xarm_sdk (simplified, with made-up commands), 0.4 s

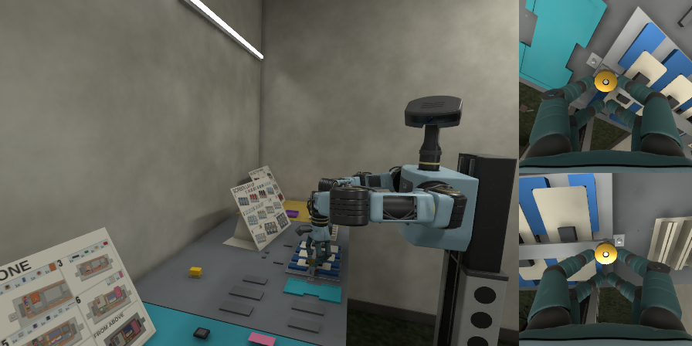R 388 -198 65, 0 0 -100, -7 -100 0, 27, tips 18 -21 131, 19 22 131, -19 8 127, -19 -8 127. L 398 82 64, 0 0 -100, 53 -85 0, 27, tips 19 21 132, 19 -21 131, -19 -8 127, -19 8 127. Base. Camera 336 1069 521, 28 -95 -15, -96 -28 2
right.set_servo_cartesian([387.8, -198.1, 65.5, 179.8, 0.0, -4.0])
right.set_gripper_position(202)
right.move_thumb(18.2, -20.8, 131.1)
right.move_index(18.6, 22.0, 131.5)
right.move_middle(-18.6, 8.3, 127.3)
right.move_ring(-18.6, -8.0, 127.5)
left.set_servo_cartesian([398.5, 81.6, 64.0, 180.0, 0.1, 32.1])
left.set_gripper_position(203)
left.move_thumb(19.0, 21.4, 131.5)
left.move_index(18.6, -21.4, 131.3)
left.move_middle(-18.6, -8.4, 127.3)
left.move_ring(-18.6, 8.3, 127.2)
base.move(0.0, 0.0, 0.0)

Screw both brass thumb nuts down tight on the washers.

right.set_servo_cartesian([394.4, -214.7, 66.0, 179.9, 0.0, 52.0])
right.set_gripper_position(273)
right.move_thumb(18.2, -25.8, 131.2)
right.move_index(18.6, 26.2, 131.5)
right.move_middle(-18.6, 24.4, 130.9)
right.move_ring(-18.6, -24.7, 131.0)
left.set_servo_cartesian([414.7, 71.8, 63.3, 180.1, 0.1, 87.9])
left.set_gripper_position(276)
left.move_thumb(19.0, 26.1, 131.5)
left.move_index(18.6, -26.6, 131.3)
left.move_middle(-18.6, -24.4, 131.1)
left.move_ring(-18.6, 24.6, 131.1)
base.move(-0.2, -0.1, 0.0)
